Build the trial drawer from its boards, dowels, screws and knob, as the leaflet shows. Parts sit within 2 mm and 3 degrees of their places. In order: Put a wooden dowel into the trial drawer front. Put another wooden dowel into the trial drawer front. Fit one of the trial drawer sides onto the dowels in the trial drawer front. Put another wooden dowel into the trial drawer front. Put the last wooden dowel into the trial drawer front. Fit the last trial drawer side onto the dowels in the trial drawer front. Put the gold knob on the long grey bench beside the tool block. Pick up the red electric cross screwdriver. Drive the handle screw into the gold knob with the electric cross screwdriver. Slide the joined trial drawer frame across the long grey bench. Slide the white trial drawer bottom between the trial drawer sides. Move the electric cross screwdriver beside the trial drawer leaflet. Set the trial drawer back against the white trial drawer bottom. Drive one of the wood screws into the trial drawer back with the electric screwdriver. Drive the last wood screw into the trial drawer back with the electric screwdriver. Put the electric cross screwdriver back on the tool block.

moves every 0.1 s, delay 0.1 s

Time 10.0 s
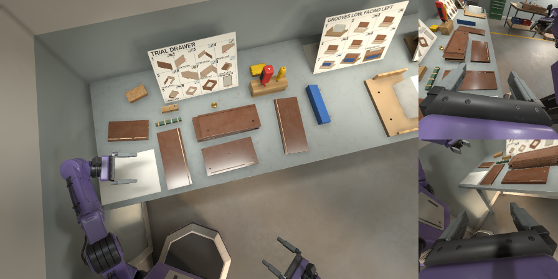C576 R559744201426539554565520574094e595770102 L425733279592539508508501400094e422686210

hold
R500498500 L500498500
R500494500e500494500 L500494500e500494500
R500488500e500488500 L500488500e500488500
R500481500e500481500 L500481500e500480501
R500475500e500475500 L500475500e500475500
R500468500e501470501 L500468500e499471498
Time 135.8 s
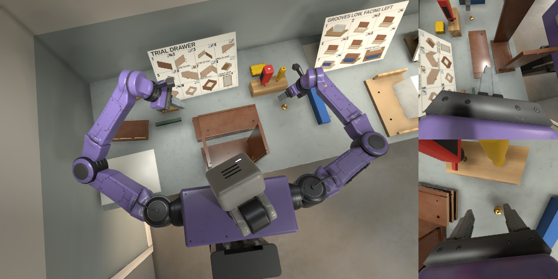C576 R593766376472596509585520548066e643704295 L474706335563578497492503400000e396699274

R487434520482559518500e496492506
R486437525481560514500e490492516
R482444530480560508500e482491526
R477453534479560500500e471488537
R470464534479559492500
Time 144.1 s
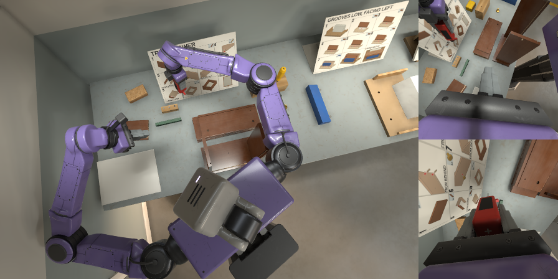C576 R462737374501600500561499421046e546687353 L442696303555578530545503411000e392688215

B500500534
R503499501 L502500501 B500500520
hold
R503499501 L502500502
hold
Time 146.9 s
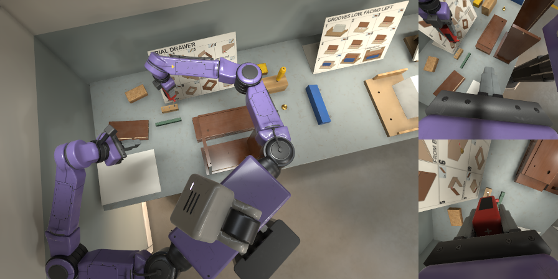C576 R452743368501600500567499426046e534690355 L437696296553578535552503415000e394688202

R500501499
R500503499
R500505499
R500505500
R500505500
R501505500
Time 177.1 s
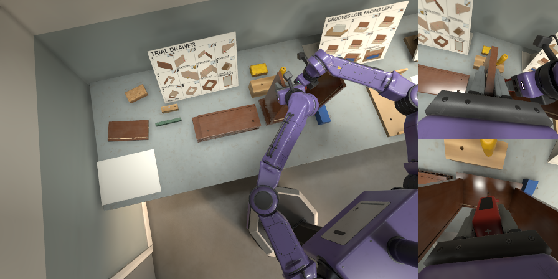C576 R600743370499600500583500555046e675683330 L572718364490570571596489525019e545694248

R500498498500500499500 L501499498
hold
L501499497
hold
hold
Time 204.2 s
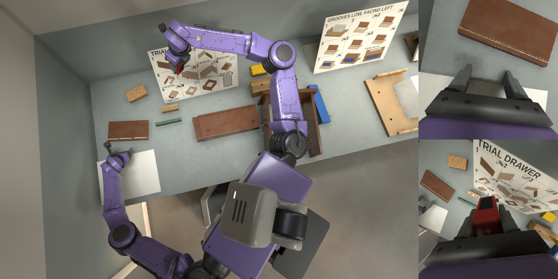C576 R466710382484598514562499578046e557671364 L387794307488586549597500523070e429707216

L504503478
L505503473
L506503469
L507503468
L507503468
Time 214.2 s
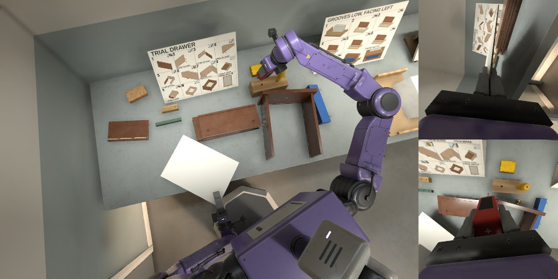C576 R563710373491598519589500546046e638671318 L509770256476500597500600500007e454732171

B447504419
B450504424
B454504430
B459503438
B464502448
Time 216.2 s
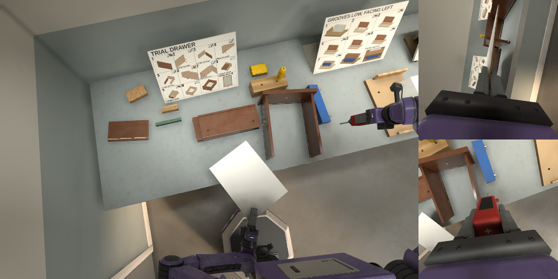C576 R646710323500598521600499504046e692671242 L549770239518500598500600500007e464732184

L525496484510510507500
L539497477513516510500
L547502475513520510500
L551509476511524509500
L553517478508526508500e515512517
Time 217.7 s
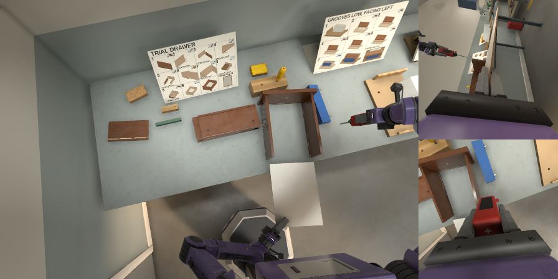C576 R646710323500598521600499504046e692671242 L591791227570499571499600502007e483745200

hold
hold
hold
hold
hold
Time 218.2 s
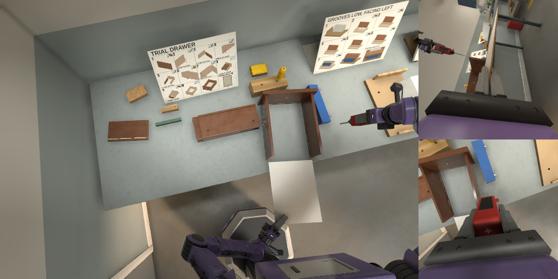C576 R646710323500598521600499504046e692671242 L591793229570500571500600501007e485745201

hold
hold
L499499502
L499499504
L498499506
L498499506
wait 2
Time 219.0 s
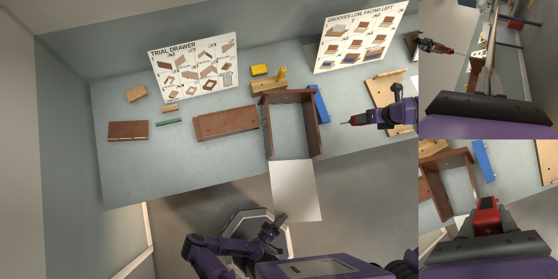C576 R646710323500598521600499504046e692671242 L591793231570500571500600501007e485745202

hold
hold
L500499500501501499500
hold
hold
hold
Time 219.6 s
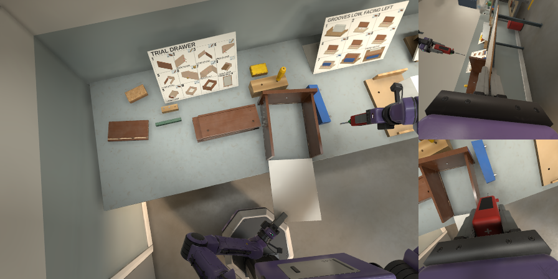C576 R646710323500598521600499504046e692671242 L591793231571499571500600501007e485744202

hold
L500499501
L500499503501499499500
L500499505
L500500506e500500499
L499500506e499500499
L500499499
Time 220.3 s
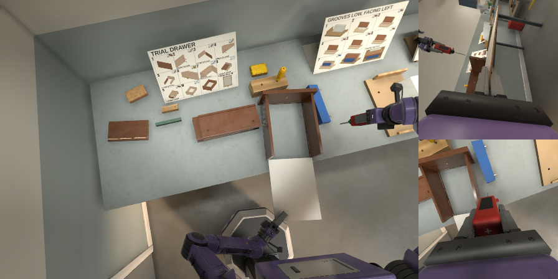C576 R646710323500598521600499504046e692671242 L591793233571499571501600501007e485744203

hold
hold
hold
hold
hold
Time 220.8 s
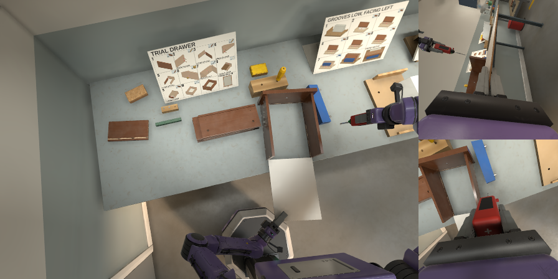C576 R646710323500598521600499504046e692671242 L591793232570499571501600501007e485745202

hold
L499500500
L499500500501501501500
hold
L498499500
L498499501
L498499501501501499500
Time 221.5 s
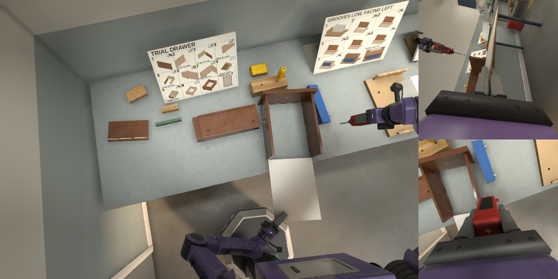C576 R646710323500598521600499504046e692671242 L591793232571500571500600501007e484744202

hold
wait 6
L500499500
L500499499
hold
L501498498
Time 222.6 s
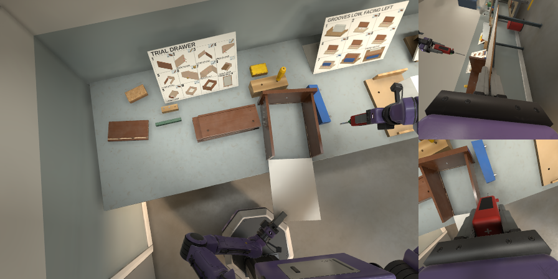C576 R646710323500598521600499504046e692671242 L590793232571499570500600501007e484744202

hold
hold
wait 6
L500500500
L499500501
L499500502
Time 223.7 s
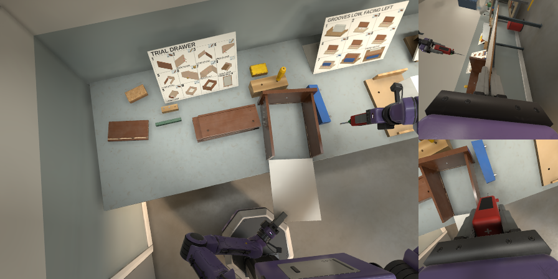C576 R646710323500598521600499504046e692671242 L590793232571499570500600501007e484744202

L499500503
L500499503
L500499503
L500499503
L500499504
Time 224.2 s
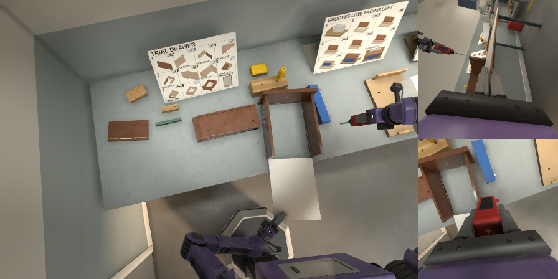C576 R646710323500598521600499504046e692671242 L590793233571499570500600501007e484744203

L500499504
L500499505
L501499506501499500500
L501499507
L502499507
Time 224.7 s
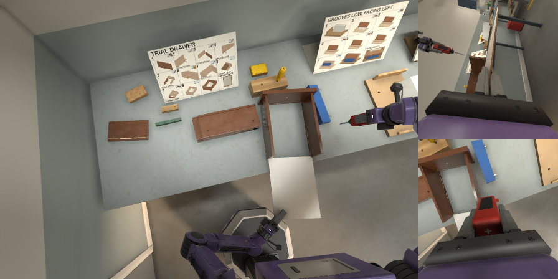C576 R646710323500598521600499504046e692671242 L590793235571499570500600501007e484744204

L502499507501499499500
L502499507
L501499506
L501499503501499500500
hold
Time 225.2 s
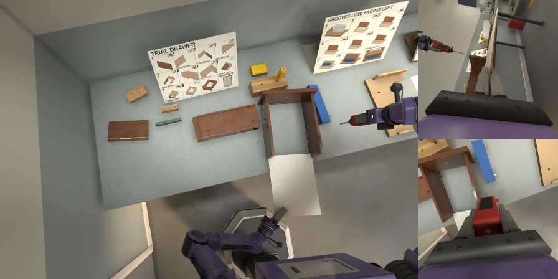C576 R646710323500598521600499504046e692671242 L591793238570499571500600501007e485744205

L500499500
hold
hold
L499499513
L499499526
L498499539
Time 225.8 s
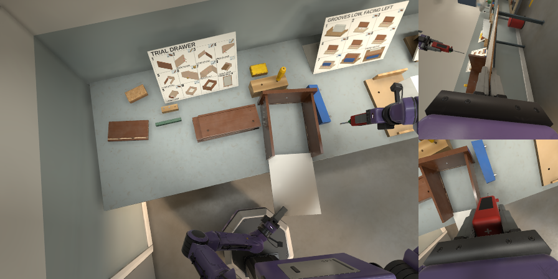C576 R646710323500598521600499504046e692671242 L591793239570499572500600501007e485744205

L498499544
L497499546
L498499546e505491518
L498499546e506491517
L497499546e507492516
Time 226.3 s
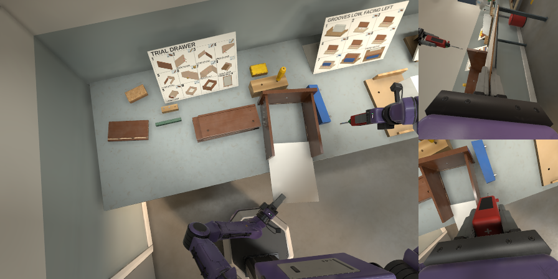C576 R646710323500598521600499504046e692671242 L590793255570499571500600501007e487740213

L497499546e508491517
L498499546e509491517
L498499544e510492516
L498499539e510493514
L498499527e507495509
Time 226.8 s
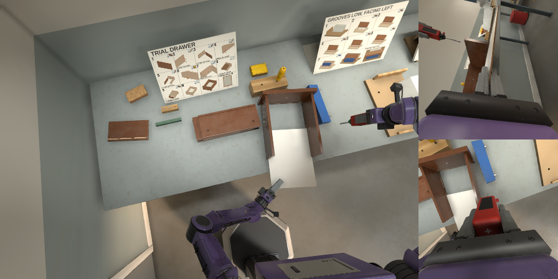C576 R646710323500598521600499504046e692671242 L589793273570499571500600501007e490737220

Le503497504
L499499505
hold
hold
L500499500500500500515
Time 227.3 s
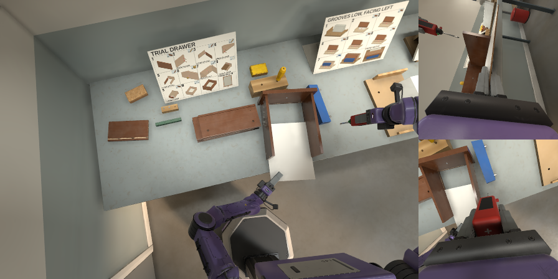C576 R646710323500598521600499504046e692671242 L588793280570499571500600501007e492736222

hold
hold
L499500499
L499500498
L500500495
L500500489
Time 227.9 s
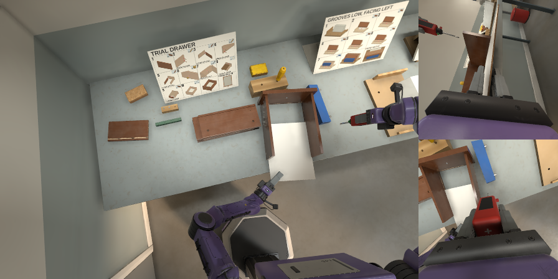C576 R646710323500598521600499504046e692671242 L588793280570499571500600501022e492735222

L501500477
L502500467
L505500463499498500500e493510483
L509499466498494501478
L517498478496488502500
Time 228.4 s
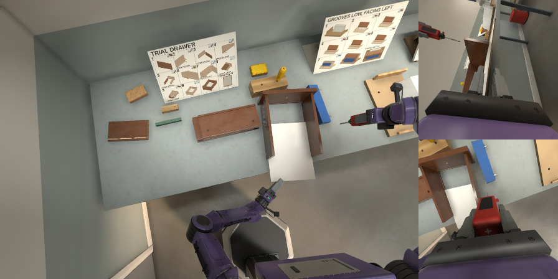C576 R646710323500598521600499504046e692671242 L589793270569500572500600500022e490737219

L525498489494483503500
L530498498493479504500
L531499502492477505500
L531499502492477505500
L529499502492478505500
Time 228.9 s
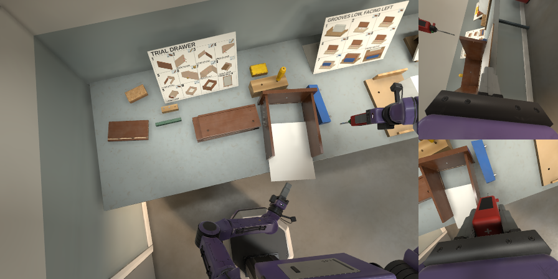C576 R646710323500598521600499504046e692671242 L599793267550509586496600492000e498745213

L523499503493482504500e540518486
L515500505495488503500
L507500509
L502500513
L500499520
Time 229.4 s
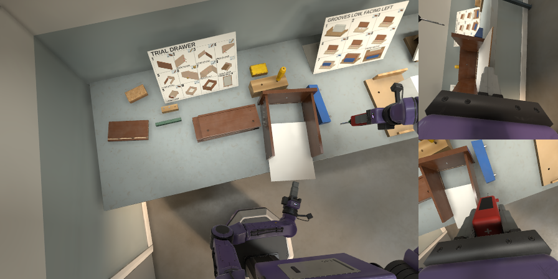C576 R646710323500598521600499504046e692671242 L607793269532517593494599484000e512752209

L499499525
L499499529
L498500531
L498500531e505495510
L498500531
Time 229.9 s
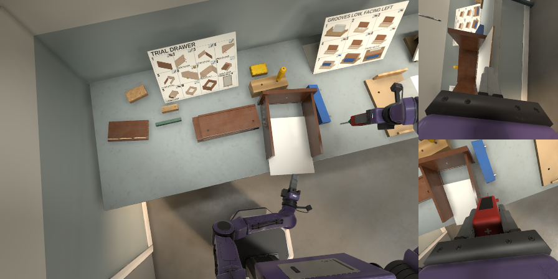C576 R646710323500598521600499504046e692671242 L606793279531517593494599484000e513750213

L498500531
L498500531
L498499531
L499500530
L499499526
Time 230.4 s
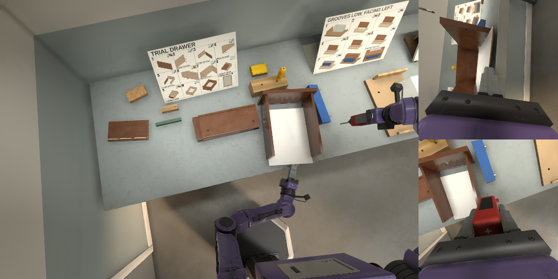C576 R646710323500598521600499504046e692671242 L605793292532517593494599484000e515747217

L499500521
L499500516e505498503
L499499512
L499500510
L499500509
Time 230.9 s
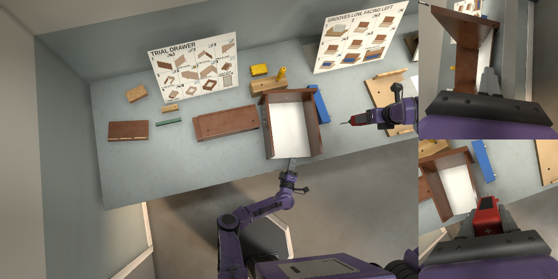C576 R646710323500598521600499504046e692671242 L605793299532517593494599484000e518745220

hold
L499500504500499500500
hold
hold
hold
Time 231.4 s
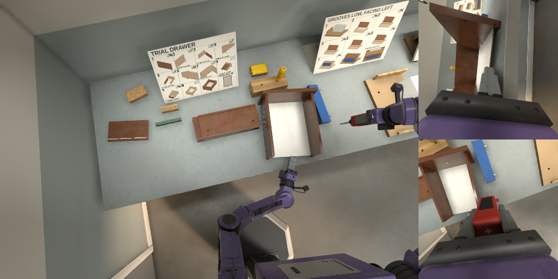C576 R646710323500598521600499504046e692671242 L605792301531517593494599484000e519745221

L500495491
L499488479
L493480469498498500500
L483474467496495500540e469504490
L466467474492490500540e463501489
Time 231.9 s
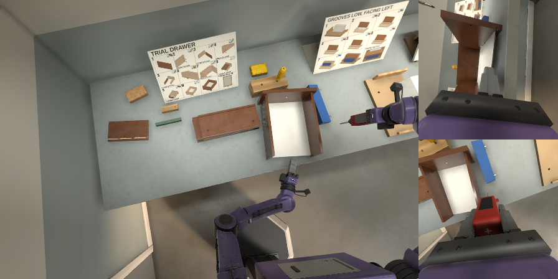C576 R646710323500598521600499504046e692671242 L604789295530518594494598483000e515746220

L451462483488484500540e459498490
L439459494484480499539e459493494
L434460502480477497500e463489498
L432463512477475493500e468486502
L432467520476475489500e473484505
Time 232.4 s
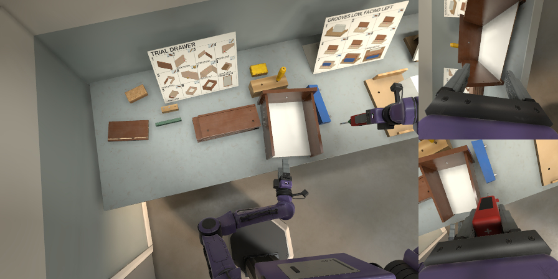C576 R646710323500598521600499504046e692671242 L584775290510536593503593464078e500744216

L435476529476476484500e475484505
L437484537477478479500e477486502
L442497544481482474500e478492494
L447507549486487469500e479498486
L455518551494494467500e482505477
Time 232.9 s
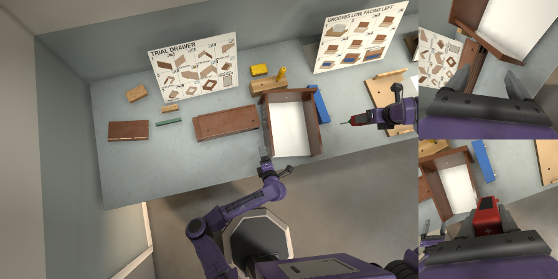C576 R646710323500598521600499504046e692671242 L560768303497562578538573443078e490739217

L462524550502500466500e483506476
L473524544509504471500e488505480
L483520536513506477500e494506485
L492513523511505486500
hold
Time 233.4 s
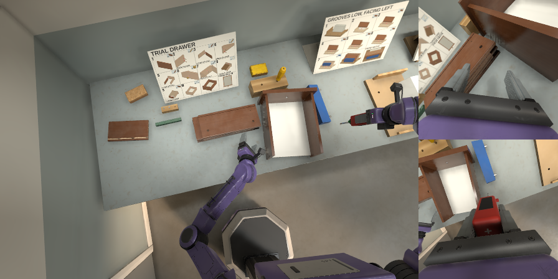C576 R646710323500598521600499504046e692671242 L547776320521555581563556446078e484740210

L500503503504502497500
hold
L500500500
hold
hold
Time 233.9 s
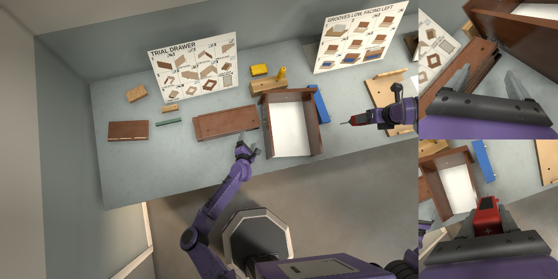C576 R646710323500598521600499504046e692671242 L547777322526550583564555447078e485742208

B500500502
B500500510
B499500521
B498500533
R497498500 L498500499 B498500544
R497498499 B497500554
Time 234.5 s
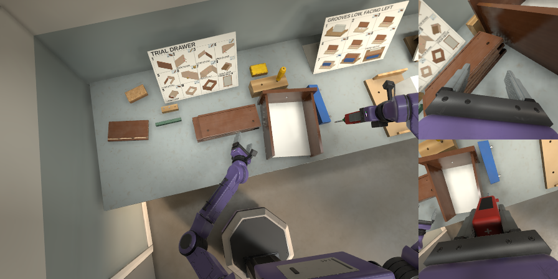C576 R639710326498598521600500509046e688671247 L540777320521550584566556450078e483742203

L498500499 B497500563
R498499499 L498500499 B496500569
B497500576
R498498499 B496500580
L499499499500499500500 B496500584
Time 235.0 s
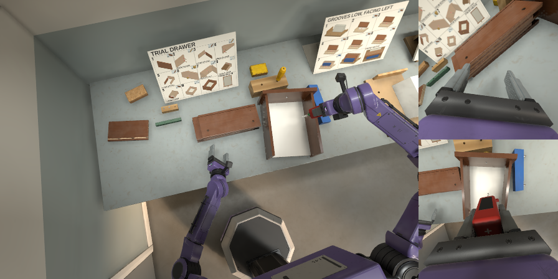C576 R602710332494598520595499531046e668671267 L507777304502550587576556466078e477741178

B496500585
L500499498 B496500586
L500499499500500500500 B496500584
B496500580
B496500575
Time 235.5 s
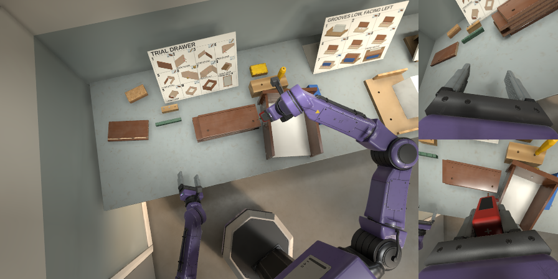C576 R552710328488598518582499558046e635671285 L470777273476550583583555490078e479742143

B496500569
B497500562
L502499500 B498500552
R502499500 B498500542
R502499501 B498500531
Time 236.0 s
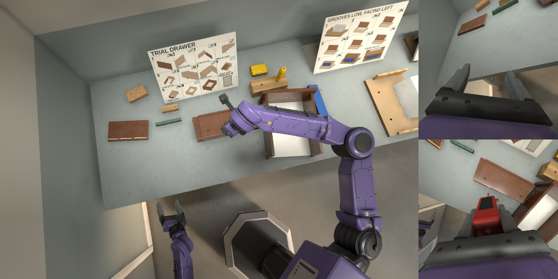C576 R516710314485598515566499575046e606671291 L448777241458550576583555510078e488741118

L501500501 B499500520
L501499501
R502499501 L501500502 B505500499
B514500492
B525500487
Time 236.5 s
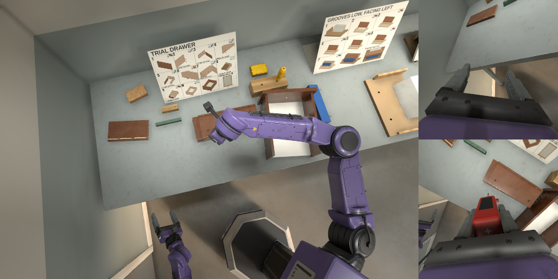C576 R507709309484598514561499579046e598671292 L444777233453550573582556515078e491742112

B535499481
B545499476
R499500502 L499501502 B553499472
B560498471
R501499501 L500500501500501500500 B566498467
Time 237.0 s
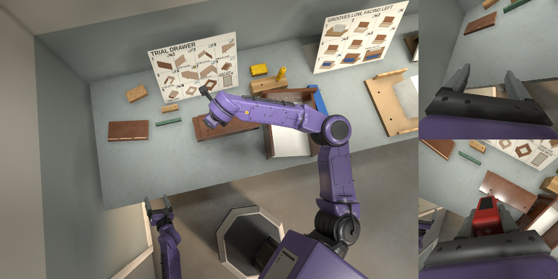C576 R501710325484598515566499575046e591671302 L433777253458550576583556510078e472742129

B570498466
B573498465
B574497463
B573497464
B570498467
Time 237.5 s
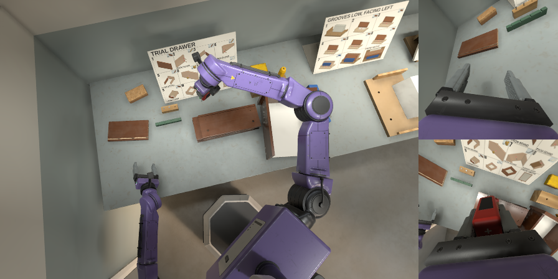C576 R494710356487598516575499566046e581671322 L417777293468550581583555499078e441741165

B566498470
B560498471
B553498474
B545499480
B535499484
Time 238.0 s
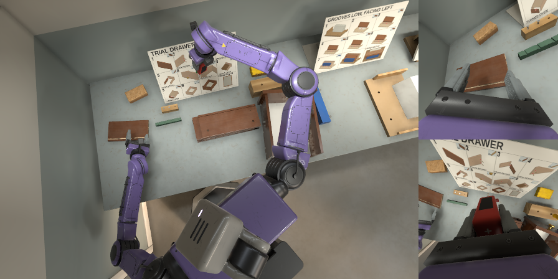C576 R490710385488598518582499558046e573671341 L407778330477550583583555489078e416741200

R500497497 L501498497 B525499488
B514499493
hold
hold
hold
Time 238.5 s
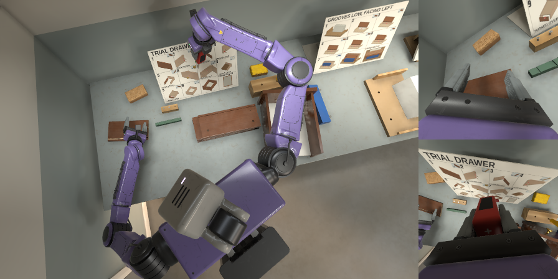C576 R489710395489598518584499555046e570671348 L404778343480550584582555486078e409741213

hold
hold
R489506494499502500500 L496501501500499496500 B500500500
R478512485497504499500 L492502501499497492500
R464521475495507499500 L486503505499495487500
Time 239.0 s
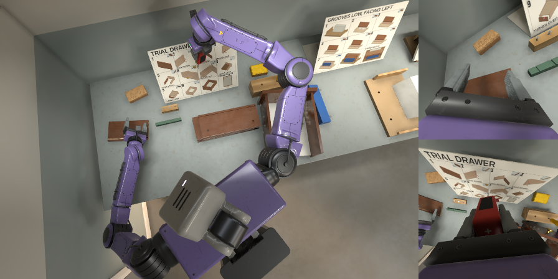C576 R489710394489598518584499554046e569671348 L404777343480550584582555487078e409741213

R454526471494510498500 L481504510498494483500
R448531469494511498500 L477506516497493480500
R446533470493512498500 L474506520497493477500
R446533469493512498500 L473506521496492476500
R446533469493513498500 L473506521496491476500
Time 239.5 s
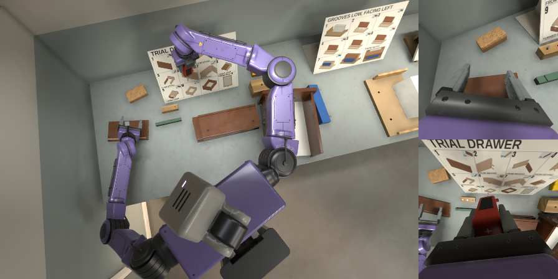C576 R472720383494599512590501544046e555673350 L397779347485556582593535493078e407738218

R445532468494513498500 L474505520495491478500
R446533468494512498500 L477505518496492480500
R450533471495511498500 L481507515496493484500e502486527
R458532475495509498500 L486509511497495488500
R471531483497507498500 L492511506
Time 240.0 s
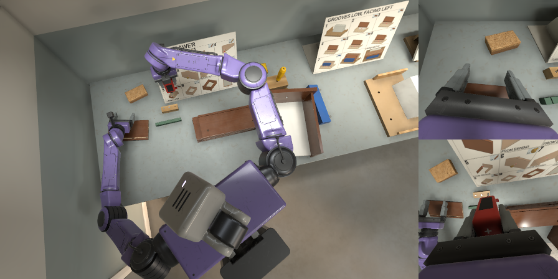C576 R451734371498600503596501528046e533679348 L387782354494563577600506502078e406732231

R484529490 L496511502
R494521496
hold
hold
hold
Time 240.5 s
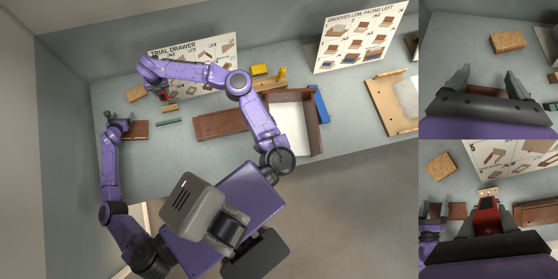C576 R444744367500600501598499522046e525684345 L385786356496564576600500505078e407731235

hold
hold
L501500500
hold
hold
hold
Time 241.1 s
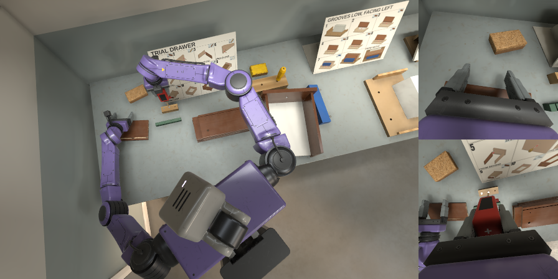C576 R444745367500600501598500522046e525684345 L385786356496564576600500505078e407731235

hold
R500499501
hold
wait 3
R500500500
R501502500
